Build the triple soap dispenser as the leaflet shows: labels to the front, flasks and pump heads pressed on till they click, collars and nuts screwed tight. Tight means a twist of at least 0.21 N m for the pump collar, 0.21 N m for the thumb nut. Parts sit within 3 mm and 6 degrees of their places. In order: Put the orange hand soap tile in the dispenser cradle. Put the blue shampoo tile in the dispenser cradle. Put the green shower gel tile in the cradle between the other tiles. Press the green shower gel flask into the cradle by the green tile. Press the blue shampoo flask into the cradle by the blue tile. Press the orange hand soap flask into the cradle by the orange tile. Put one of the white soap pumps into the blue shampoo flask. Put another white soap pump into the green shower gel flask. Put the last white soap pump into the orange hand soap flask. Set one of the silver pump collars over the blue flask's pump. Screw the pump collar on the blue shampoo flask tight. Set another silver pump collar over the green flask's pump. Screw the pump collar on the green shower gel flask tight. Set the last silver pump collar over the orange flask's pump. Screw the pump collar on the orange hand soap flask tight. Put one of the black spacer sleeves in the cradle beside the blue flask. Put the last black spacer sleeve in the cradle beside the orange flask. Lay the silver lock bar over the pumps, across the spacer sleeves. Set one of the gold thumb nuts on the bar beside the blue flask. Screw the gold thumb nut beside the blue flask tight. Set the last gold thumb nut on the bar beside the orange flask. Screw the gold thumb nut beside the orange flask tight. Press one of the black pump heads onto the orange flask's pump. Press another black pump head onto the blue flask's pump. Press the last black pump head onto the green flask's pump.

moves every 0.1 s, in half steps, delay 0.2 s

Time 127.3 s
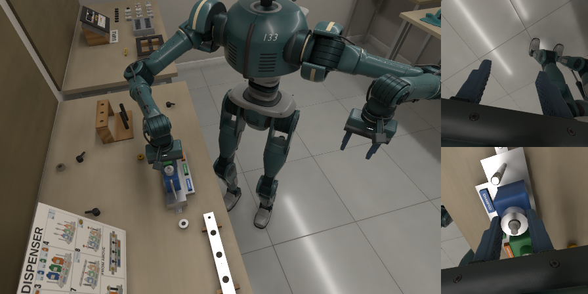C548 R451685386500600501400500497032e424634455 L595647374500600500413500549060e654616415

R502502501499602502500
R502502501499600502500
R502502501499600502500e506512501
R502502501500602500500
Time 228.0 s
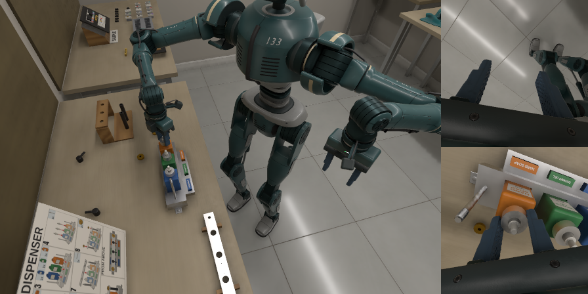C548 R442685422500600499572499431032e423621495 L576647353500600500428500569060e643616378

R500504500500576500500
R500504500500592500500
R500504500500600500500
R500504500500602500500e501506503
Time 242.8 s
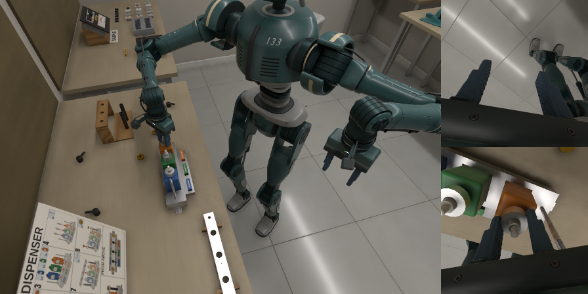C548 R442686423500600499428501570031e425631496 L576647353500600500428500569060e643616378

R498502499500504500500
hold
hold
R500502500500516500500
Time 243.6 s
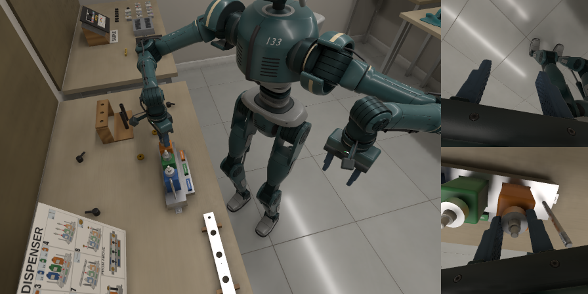C548 R442687423500600499444501583031e425631496 L576647353500600500428500569060e643616378

R501502498500520500500
R500502500500512500500
hold
hold
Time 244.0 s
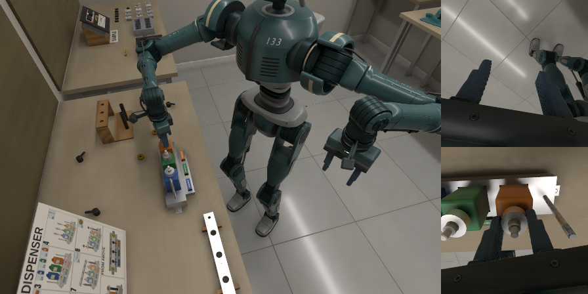C548 R442687423500600499458501591031e426632496 L576647353500600500428500569060e643616378

R500500500500500500510
R501500498500500500505
hold
R498500499
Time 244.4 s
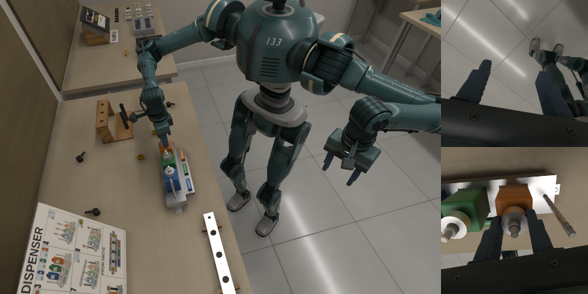C548 R442687423500600499459501591040e426632496 L576647353500600500428500569060e643616378

R498502499
R500514500
R502524501
R500530500
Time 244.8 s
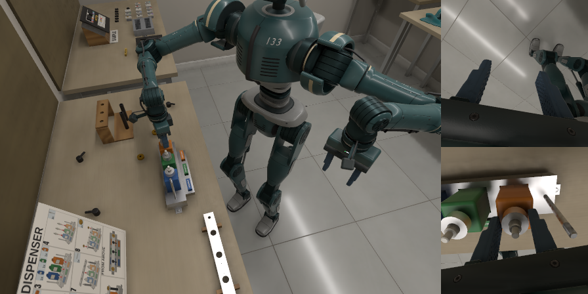C548 R442687422500600499459501591036e426632496 L576647353500600500428500569060e643616378

R500528500
R500532500
hold
hold
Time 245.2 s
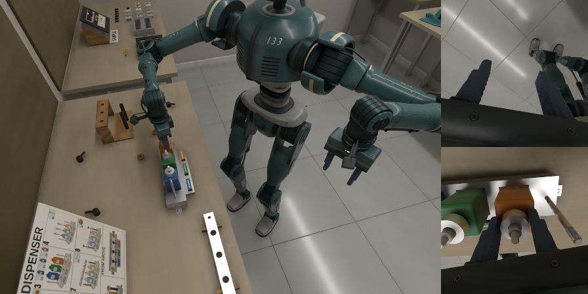C548 R442689423500600499459501591036e426633496 L577647354499600500428500569060e643616378

R500524500
R500514500
R500506500
R500498500500500500504
R500496500
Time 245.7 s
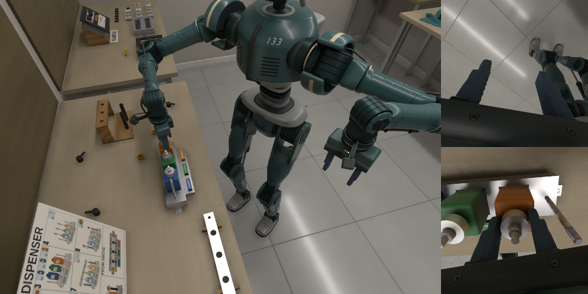C548 R442689423500600499459501591036e426633496 L576647353500600500428500569060e643616378

hold
hold
hold
hold
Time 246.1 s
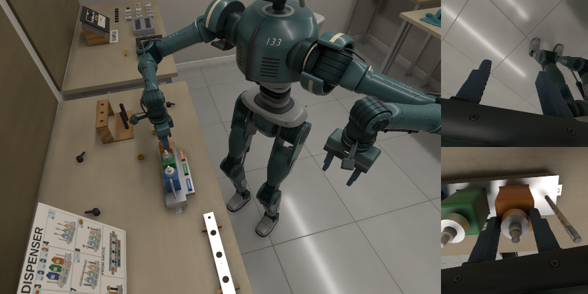C548 R442689423500600499459501591040e426633496 L576647353500600500428500569060e643616378

hold
R497492501
R497484501500500500486
hold
R500496500
hold
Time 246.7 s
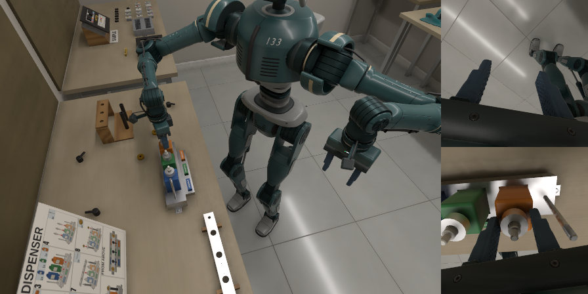C548 R442687423500600499459501591036e426632496 L576647353500600500428500569060e643616378

R500500500500504500500
R500500500500526500494
R500500500500550500500
R500500500500556500500e500502500
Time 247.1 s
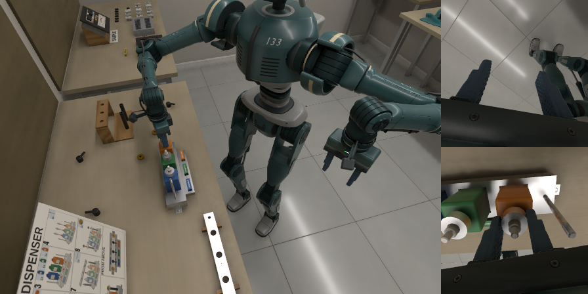C548 R442686423500600499462501592031e426633496 L576647353500600500428500569060e643616378

R500500500500554500500
R500500500500546500500
R500500500500536500500
R500500500500520500500
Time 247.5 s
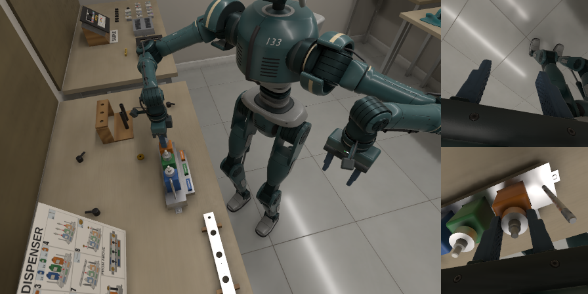C548 R442686423500600499498501600033e426633496 L576647353500600500428500569060e643616378

R500500500500508500500
R500500500500502500504
hold
hold
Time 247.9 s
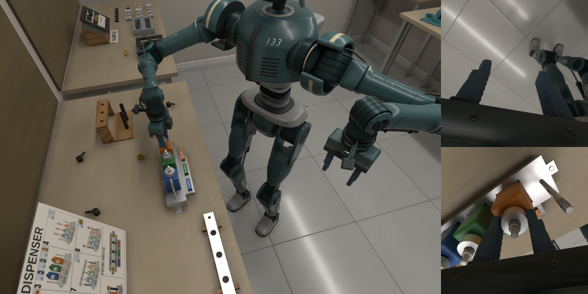C548 R442686423500600499510501599032e426634496 L576647353500600500428500569060e643616378

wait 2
R500500500500512500500
R500500500500522500500
R500500500500524500500
R500500500500520500500
R500500500500516500500
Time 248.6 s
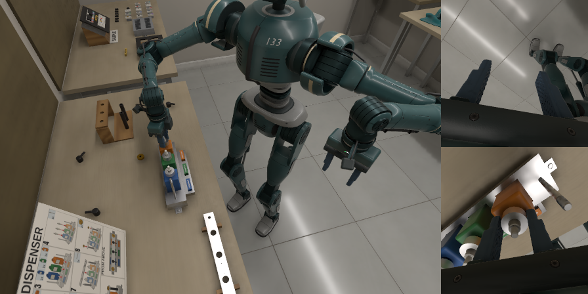C548 R442686423500600499520501598032e426635496 L576647353500600500428500569060e643616378

R500500500500514500500
hold
hold
R500500500500502500510
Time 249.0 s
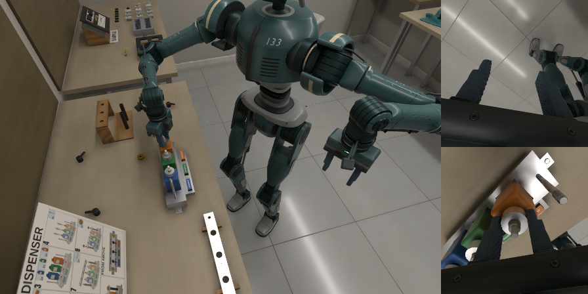C548 R442686423500600499530501595031e427635496 L576647353500600500428500569060e643616378

R500500500500502500505
hold
hold
hold
hold
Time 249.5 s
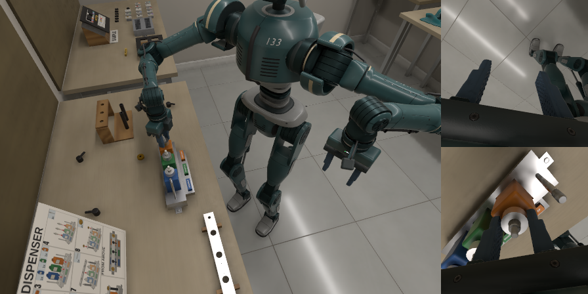C548 R442686423500600499530501595036e427635496 L576647353500600500428500569060e643616378

R500502500
R500514500
R500526500
R500532500
R500530500
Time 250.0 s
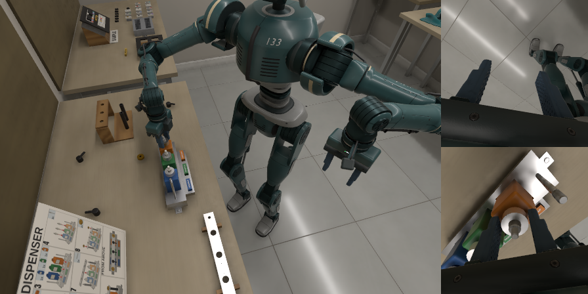C548 R442688423500600499531501595036e427636496 L576647353500600500428500569060e643616378

R500532500
hold
hold
hold
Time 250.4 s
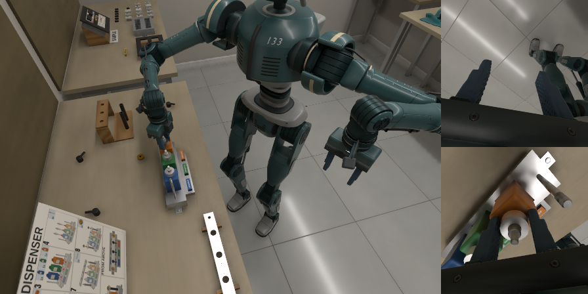C548 R442689423500600499531501595036e427636496 L577647354499600500428500569060e643616378

R500524500
R500516500
R500506500
R500498500500500500504
hold
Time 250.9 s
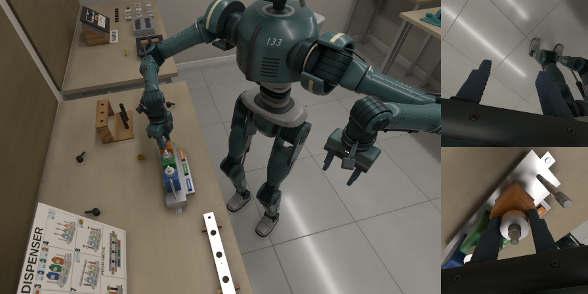C548 R442689423500600499531501595036e427636496 L576647353500600500428500569060e643616378

hold
R500498500
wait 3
R500482500e496486500
R500460500
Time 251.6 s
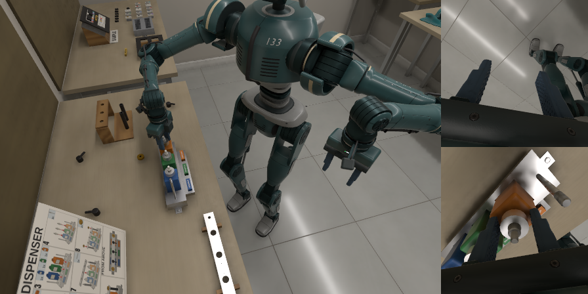C548 R442689423500600499531501595040e427636496 L576647353500600500428500569060e643616378

R500436500
R495422504
R477412521
R454418541
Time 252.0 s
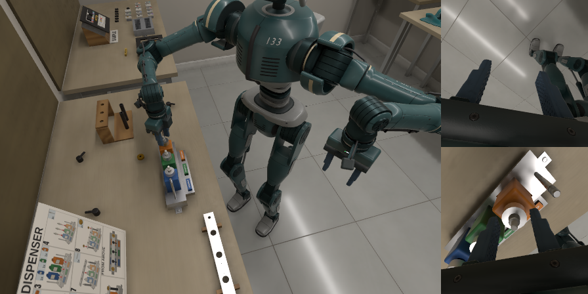C548 R442678423500600499531501595040e425631496 L576647353500600500428500569060e643616378

R430450564501498498500
R414484580501496498500
R407512588501496498500
R405524587500496500500e510480588
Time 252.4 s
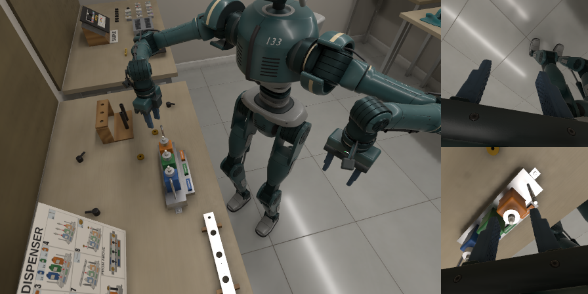C548 R430665433500600499530501595040e423624509 L576647353500600500428499569060e643616378

R405530587
R408532586500498500500
R409536584
R409538584500496500500
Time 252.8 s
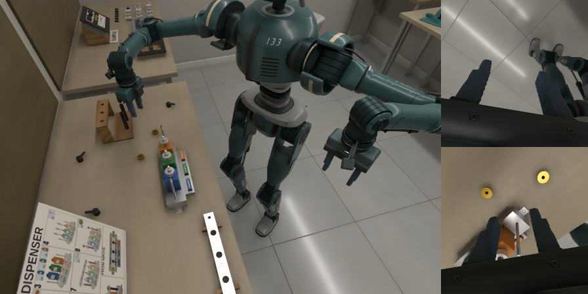C548 R410669452500600499528501596040e426621526 L576647353500600500428499569060e643616378

R417542577
R428544567502498501500
R452542544
R475536525
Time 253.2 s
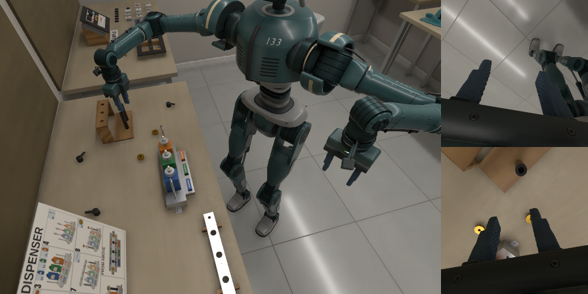C548 R391678469501600499526501597040e429620534 L576647353500600500428500569060e643616378

R490522510
hold
hold
hold
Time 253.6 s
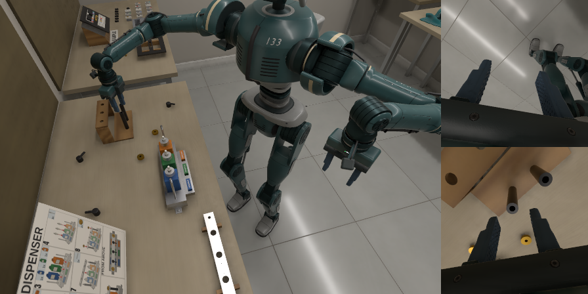C548 R386684474500600500525500597040e429621534 L576647353500600500428500569060e643616378

hold
hold
R499500497
hold
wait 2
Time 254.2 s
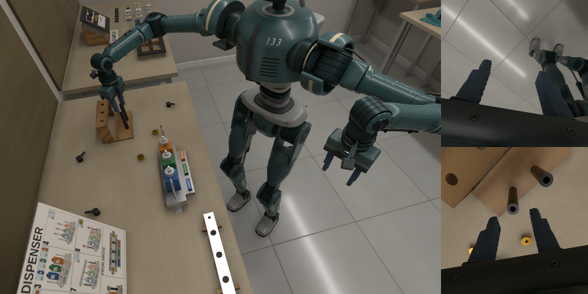C548 R386684474500600500525500597040e429621534 L576647353500600500428500569060e643616378

R498514499
R497528498500498500500
R497538498
R496542500
R497538501e498506492
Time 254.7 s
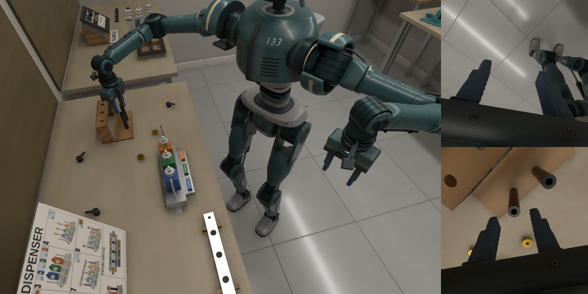C548 R385688473500600500525500597040e429623532 L576647353500600500428500569060e643616378

R498530499
R501516498
hold
R499500502
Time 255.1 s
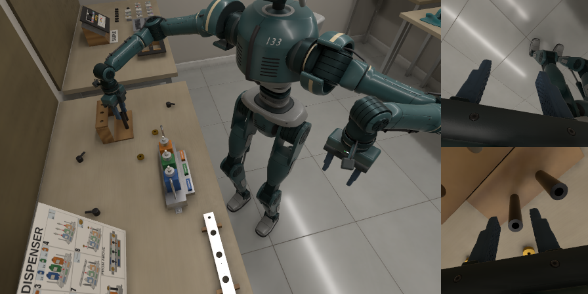C548 R385695473500600500524500597040e429624531 L576647353500600500428500569060e643616378

R499500502500500500474
hold
hold
hold
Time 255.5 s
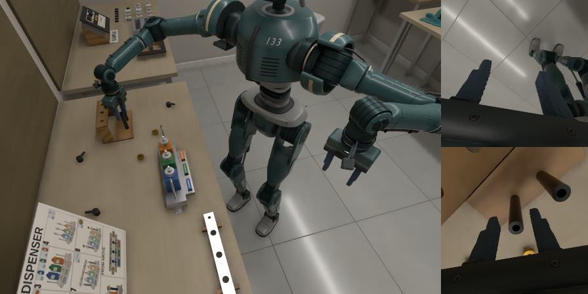C548 R385696473500600500524500597032e429624531 L576647353500600500428500569060e643616378

hold
hold
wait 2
R500480500
R502456497
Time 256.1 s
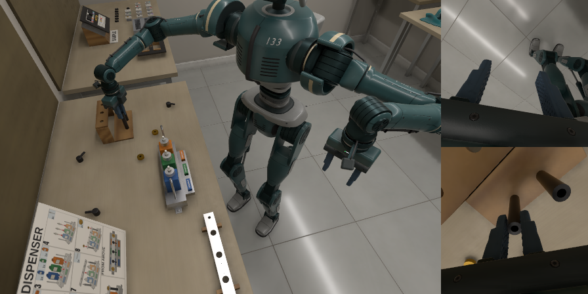C548 R385696473500600500524500597016e429624531 L576647353500600500428500569060e643616378

R515432478
R530420455500496500500
R548424426500488500500
R565438406500482500500
